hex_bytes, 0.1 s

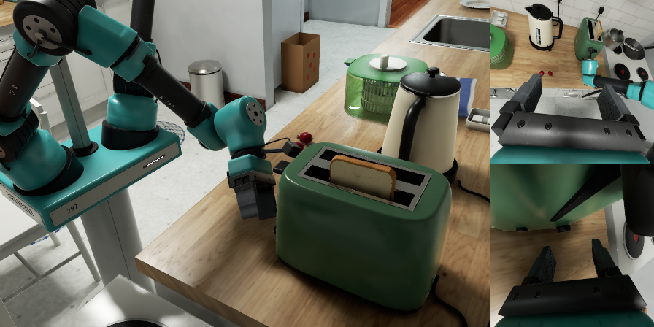R -5 538 653, 14 67 -73, -44 -62 -65, 62. L -94 160 1054, 57 53 -62, -67 -13 -73, 94. Camera 596, -3 55 84, 100 6 0

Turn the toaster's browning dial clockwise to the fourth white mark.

7FA7F280A800800800580800800800800800800000
